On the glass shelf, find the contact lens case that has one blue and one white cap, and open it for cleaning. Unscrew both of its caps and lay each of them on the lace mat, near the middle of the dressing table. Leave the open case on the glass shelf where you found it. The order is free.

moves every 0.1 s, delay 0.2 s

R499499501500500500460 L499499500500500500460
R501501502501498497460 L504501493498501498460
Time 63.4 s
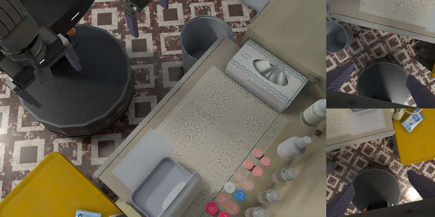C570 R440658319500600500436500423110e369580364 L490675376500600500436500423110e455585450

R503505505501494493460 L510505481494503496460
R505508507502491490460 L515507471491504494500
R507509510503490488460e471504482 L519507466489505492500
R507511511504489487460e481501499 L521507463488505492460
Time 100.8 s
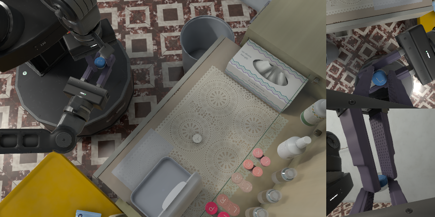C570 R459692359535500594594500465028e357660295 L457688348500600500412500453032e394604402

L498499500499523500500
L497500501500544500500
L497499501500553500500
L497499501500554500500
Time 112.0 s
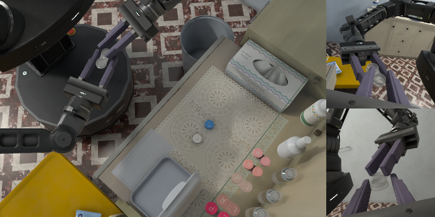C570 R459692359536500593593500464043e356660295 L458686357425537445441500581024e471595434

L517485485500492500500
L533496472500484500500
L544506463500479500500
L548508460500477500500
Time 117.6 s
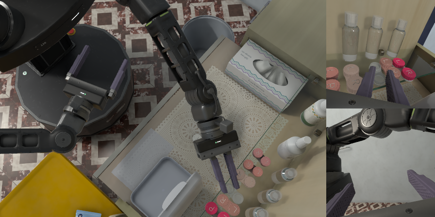C570 R459692359536500593593501464110e356660295 L546711267531538413406500466024e477655390

L499493503
L498482505
L495473513
L491470525
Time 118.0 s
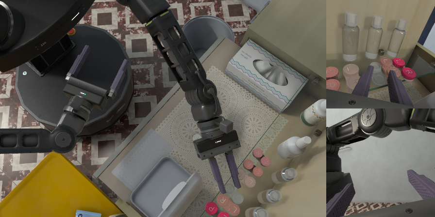C570 R459692359536500593593501464110e356660295 L546711267531538413406500466031e477654390

L487469534500501500540
L485470539500501500540
L485472540501500500540e489448521
L486475539501500500540
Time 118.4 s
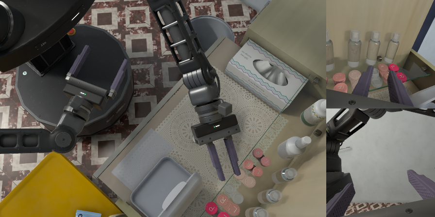C570 R459692359536500593593501464110e356660295 L543698276531537413406500466031e480632398

L487480534500500500540
L491486528500500501540
L494490518500501501540
L497495508500501500540
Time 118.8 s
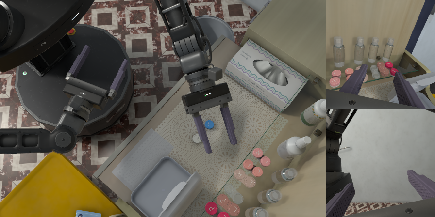C570 R459692359536500593593501464110e356660295 L536687292532537413406501466061e474612407

L499499502
hold
hold
hold
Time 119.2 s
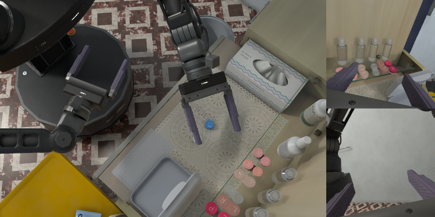C570 R459692359536500593593501464110e356660295 L535685297531537413406500467097e474608411

hold
L500499500
hold
hold
hold
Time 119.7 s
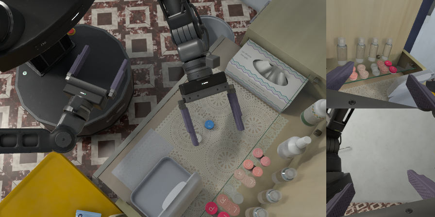C570 R459692359536500593593501464110e356660295 L535685297531537413406500467110e474608411

hold
hold
hold
hold
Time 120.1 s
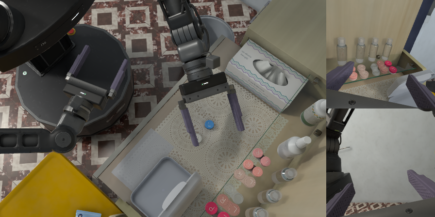C570 R459692359536500593593501464110e356660295 L535685297531537413406500467110e474608411

hold
hold
hold
hold
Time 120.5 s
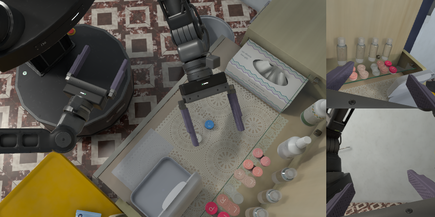C570 R459692359536500593593501464110e356660295 L535685297531537413406500467110e474608411

done
